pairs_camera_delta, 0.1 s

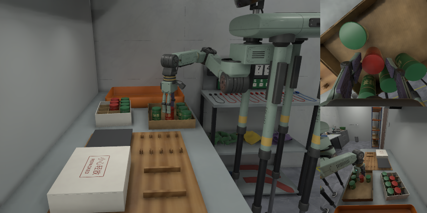R 50 8 1210, 1 95 30, 50 -27 83, 57. Base. Camera 440, -1 -95 -30

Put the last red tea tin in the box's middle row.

position x=+0 y=+0 z=+0 grip=-14
